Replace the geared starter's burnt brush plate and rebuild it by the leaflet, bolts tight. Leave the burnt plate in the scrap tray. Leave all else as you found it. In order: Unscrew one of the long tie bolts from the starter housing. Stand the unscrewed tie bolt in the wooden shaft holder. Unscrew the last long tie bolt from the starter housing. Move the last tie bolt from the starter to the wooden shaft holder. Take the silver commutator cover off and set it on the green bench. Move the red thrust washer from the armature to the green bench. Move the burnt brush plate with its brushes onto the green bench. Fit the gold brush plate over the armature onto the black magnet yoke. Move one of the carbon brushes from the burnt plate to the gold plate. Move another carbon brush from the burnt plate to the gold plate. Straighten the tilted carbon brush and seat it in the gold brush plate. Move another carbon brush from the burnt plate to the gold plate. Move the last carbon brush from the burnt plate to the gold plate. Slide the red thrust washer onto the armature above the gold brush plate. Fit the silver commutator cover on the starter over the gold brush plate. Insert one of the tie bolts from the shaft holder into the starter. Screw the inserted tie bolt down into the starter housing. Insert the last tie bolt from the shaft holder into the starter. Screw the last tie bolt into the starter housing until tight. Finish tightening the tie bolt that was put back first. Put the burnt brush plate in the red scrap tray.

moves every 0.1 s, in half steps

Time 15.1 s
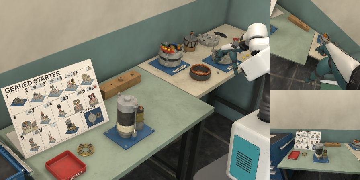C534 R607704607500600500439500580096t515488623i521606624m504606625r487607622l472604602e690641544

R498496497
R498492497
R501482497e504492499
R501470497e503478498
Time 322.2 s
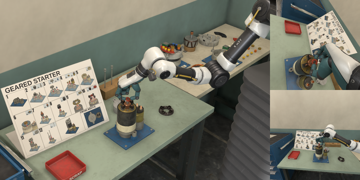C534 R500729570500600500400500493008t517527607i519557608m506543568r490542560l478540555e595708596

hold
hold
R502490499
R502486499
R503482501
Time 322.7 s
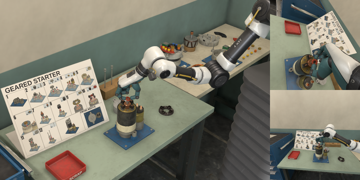C534 R500728570500600500400500493009t517527607i519557608m506543568r490542560l478540555e595708596

R504482499t501501499i500498499
hold
R502492499
hold
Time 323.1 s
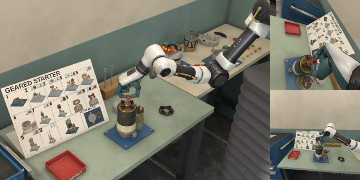C534 R500726570500600500400500493009t518527607i518557608m506543568r490542560l478540555e595707596

hold
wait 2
R503498498501500502500
hold
R503500498
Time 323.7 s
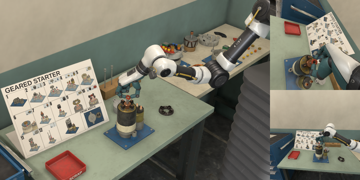C534 R500726570499600500400499493009t518527607i518557608m506543568r490542560l478540555e595707596

R503500498
R503502498
R503502498
R502504499
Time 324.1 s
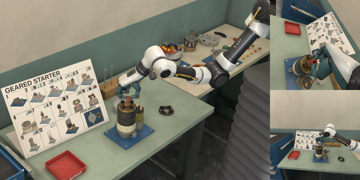C534 R500727569499600500400499493009t518527607i518557608m506543568r490542560l478540555e595708596

R503504501
R503506501
R504508499
R503510498
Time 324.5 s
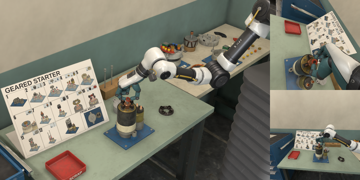C534 R500729570499600500400499493009t518527607i519557607m506543568r490542560l478540555e596708596

R503510498
R503496498
R504494499
hold
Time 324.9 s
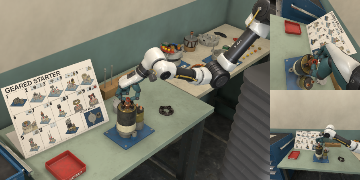C534 R500729569499600500400499493009t518527606i518558607m506543568r490542560l478540555e596708596

hold
hold
hold
R502490499
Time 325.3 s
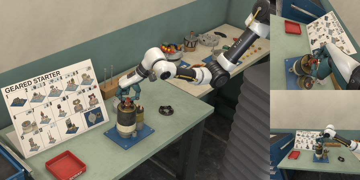C534 R500729569499600500400499493009t518527606i518558607m506543568r490542560l478540555e596708596

R502484499
R502480499
R504482499
hold
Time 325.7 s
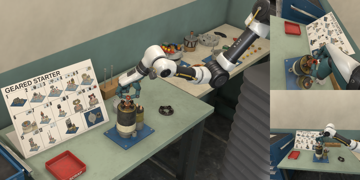C534 R500726569499600500400499493009t518527607i518557608m506543568r490542560l478540555e595708596

R502492499
Rt499502499i500498500
hold
hold
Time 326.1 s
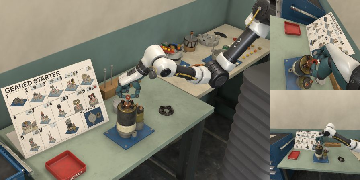C534 R500726569499600500400499493008t517527607i518558608m506543568r490542560l478540555e595707596

R503496501498500489500
R500498500494500477500
R498498501492500471500
R498502501492500471500
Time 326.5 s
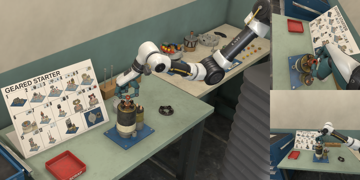C534 R500726570515599496401514493008t517527607i518558609m506543568r490542560l478540555e589704596

R498502501492500471500
R500502500494500473500
R503500501496500483500
hold
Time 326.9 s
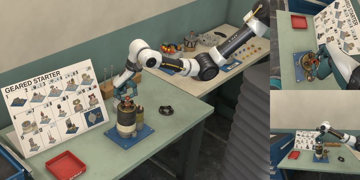C534 R500727570529595493405529492008t517527607i518558609m506543568r490542560l478540555e583699596

hold
hold
R502496499
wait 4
R503496498
R503498498
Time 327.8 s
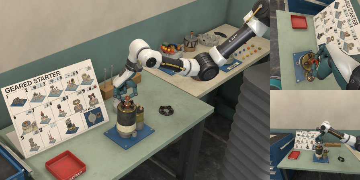C534 R500727570529595493404529492008t517527607i518558609m506543568r490542560l478540555e583699596

R502500499
R502500499
R502500499
R503500498
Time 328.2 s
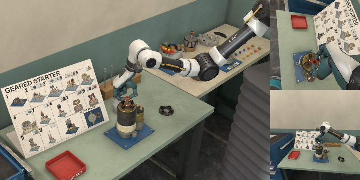C534 R500728569529595493404529492008t517527607i518558609m506543568r490542560l478540555e583699596

R504502499
R503504501
R503506501
R503508501
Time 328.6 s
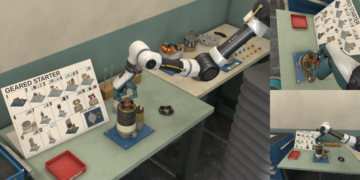C534 R500729569529595493404529492008t517527607i518558609m506543568r490542560l478540555e583700596

R503508498
R502508499
R502508499
R503508501t499501499i501497498
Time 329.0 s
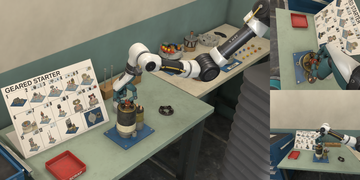C534 R500732569529595493404529492008t517527607i518558608m506543568r490542560l478540555e584700596

hold
hold
hold
Ri500498500
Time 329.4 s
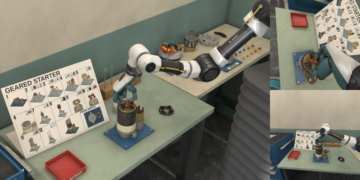C534 R500733570529595493404529492008t517527607i519557608m506543568r490542560l478540555e584700596

Rt500500499i500499500
Rt500499500i500501500
Rt500497500i500503500
Rt499495500i499506500
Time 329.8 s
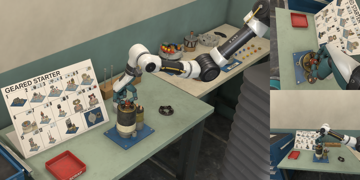C534 R500733570529595493404529492010t517526607i519558608m506543568r490542560l478540555e584700596

Rt499494500i498513500m500500503r500500502l500500502
R503496498t500499500i498510500m500500505
Rt501502500m500500505r500500503
Rl500500502
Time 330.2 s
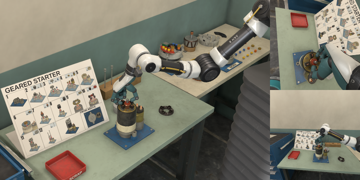C534 R500733569529595493404529492019t516522607i517570608m506543572r490542563l478540557e584700596

R502488499m500500502r500500502
R504480499501500504500
R504472499502500511500r500499501
R507470500505500518500r500499501l501499501
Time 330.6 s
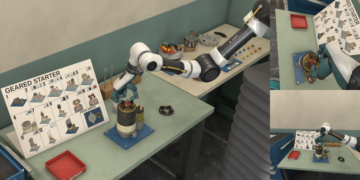C534 R500730570526596493404526493018t517524607i517570608m506543574r490541564l478540558e585701596

R508468497507500524500
R508470497508498529500r500499501
R508472497506498530500
R506476498506498527500
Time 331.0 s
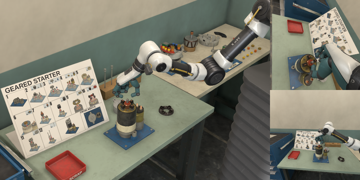C534 R500725569508600498401507492018t517524607i517570608m506543574r490540566l479539559e591705596

R506486498504500517500
hold
R503496501501500502500
hold
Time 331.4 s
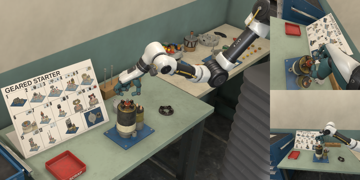C534 R500723569500600500400500492018t517524607i517570608m506543574r490540566l479539559e594707596

R502496499
Rt500499501i500501502m500500501
Rt501494508i500508510m499501511
Rt501482516i501521517m498510532
Rt501471516i504530514m499538547
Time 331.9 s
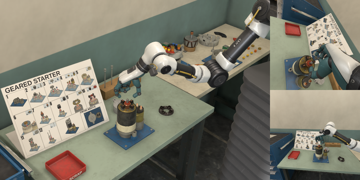C534 R500723569500600500400500492038t518513619i517586623m505546596r490540566l479539559e594707596

Rt498471508i506525505m501560538
Rt498482501i506513500m502547519
Rt497491499i504504499m502528503
Rm500511499
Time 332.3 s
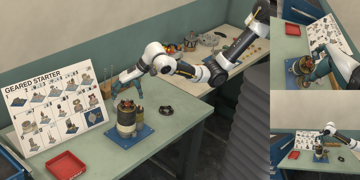C534 R500723569500600500400500492096t516489623i523605625m506601626r490540566l479539559e594707596

Rm500507500
Rt500499500
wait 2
R502498503t500503501i500499501m500498500
R501504519t500517502i500488501m500488500
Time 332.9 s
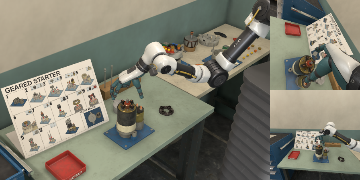C534 R500723570500600500400500492096t515488623i524605624m506606626r490540566l479539559e594707596

R500510539t500516501i500488501
R498520560497502499500t500513500i500487500m500489500
R497528573t500509500i500489500m500488500
R495544581500504500500t500513500i500488500m500488500
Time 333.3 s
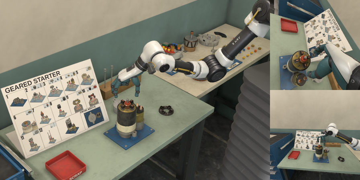C534 R499728581500600499400500493070t515505624i524589625m506592626r490540566l479539559e594707609

R495556581t500515500i500488500m500488500
R495568581i500488500m500488500
R494570579t500509500i500489500m500488500
R493568575500498500500t500499500i500499500m500498500
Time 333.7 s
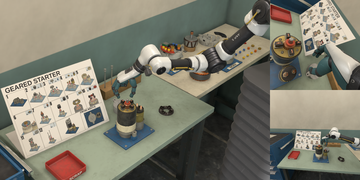C534 R498741597500600500400500494040t515520625i524574626m506576626r490540566l479539559e598705623

R493560568t500503499i500498499m500499499r500501498l500500499
R493552561t500499500i500498500m500498500r499500500l500500501
R495544552t500504499i500495499m500495499r500500499l500500499
R495534545501498502500i500497500r500500498l500500498
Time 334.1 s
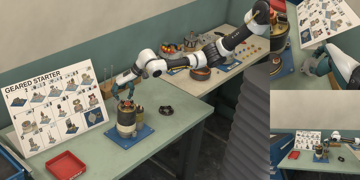C534 R496753610501600500400501493036t515521624i524571625m506573625r490540565l479539559e598702630

R497528534t500501500i500500501m500499500r500500501l500500501
R499522520t500503500i500500501m500499500r500501500l501500500
R501518509t500500501r500500502l500500502
R501508502t500503500i500498499m500498500r500500499l500500499
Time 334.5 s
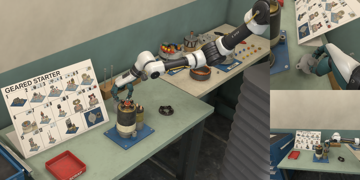C534 R495758615500600500400500492032t515524624i524570626m506571625r490541565l479539559e598702631

Rt500499500i500500499m500499500r500500501l500500501
hold
Ri500501500
hold
R502500499
R501508497
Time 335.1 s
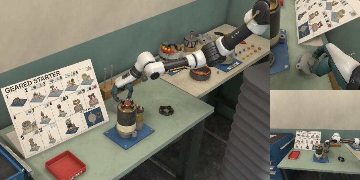C534 R495759616500600500400500492032t515523624i524570625m506570625r490540566l479539560e598702631

R501514497
R502516496
R503512498
R502508499
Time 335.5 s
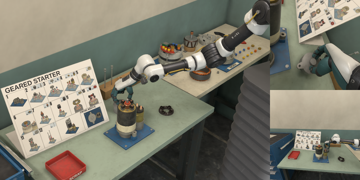C534 R495763615500600500400500492032t515523624i524570625m506570625r490540566l479539560e598703629

hold
hold
hold
Rt500504500i500496500m500496500
hold
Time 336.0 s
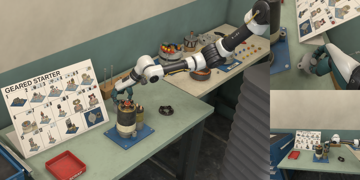C534 R495763615500600500400500492029t515525624i524569625m506568625r490540566l479539560e598703629

Rt500504500m500496500
Rt500503500i500496500m500496500
Rt500503500i500496500m500496500
Rt500503500m500496500
Rt500499500i500501500m500501500
Rt500505499i499498499m500498499r500500499l500500499
Rt501510497i499496499m500496498r500500497l500500497
Rt501514496i499494498m500494497l501500497
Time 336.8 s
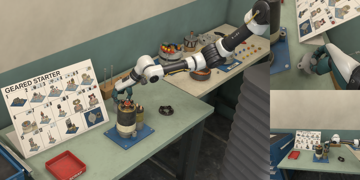C534 R495763616500600500400500492020t515529624i523564625m506564625r490540565l479539559e598703629

Rm500494498r500500497
Ri499493498m500494498r500500497l501501498
Rl500500498
Rr500500497l500500498
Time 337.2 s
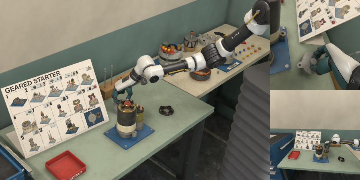C534 R495763616500600500400500492018t515530624i523564625m506563625r490540561l479540555e598703629

Rr500500497l500500498
hold
Rr500501497l500501498
R502494499
R502482499
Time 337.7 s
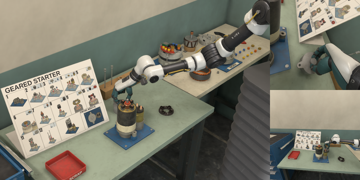C534 R495763616500600500400500492018t515530624i523564625m506563625r490541557l479541553e598703629

R503468498r499501499l500501498
R505452497
R505438494500504500500
R507422485500506500500r500501499
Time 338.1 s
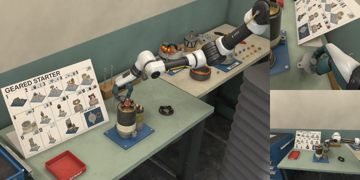C534 R495755615500600500400500493018t515530624i523564625m506563625r490542556l478542551e599701633

R510410476500508500500
R512400468500506500500
R510398462500506500500
R507396454
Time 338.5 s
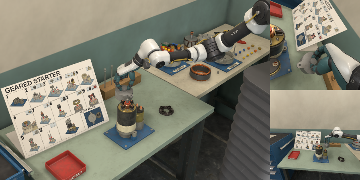C534 R497737609500600500400500498018t515530624i523564625m506563625r490542556l478542551e598699636

R505398448500504500500
R505402441
R504410432499502498500
R504422424
